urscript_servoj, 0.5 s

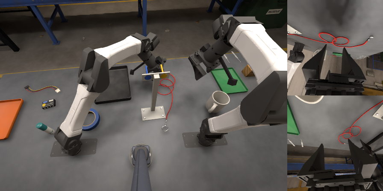R joints -4 -11 104 71 80 -34, 311 -309 167, 29 16 -94, -53 85 -2, 75. L joints 43 50 52 60 53 -59, 395 -110 57, -23 -61 -75, 95 -31 -3, 50. Camera -90 -4 632, 55 -3 -84, -6 -100 0
servoj([-0.0611, -0.1960, 1.8113, 1.2373, 1.3899, -0.5950]) # right
rq_move(1) # right
servoj([0.7457, 0.8706, 0.9036, 1.0499, 0.9170, -1.0244]) # left
rq_move(86) # left

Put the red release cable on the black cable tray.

servoj([0.7954, 0.9659, 0.8795, 0.9698, 0.8721, -1.0747]) # left
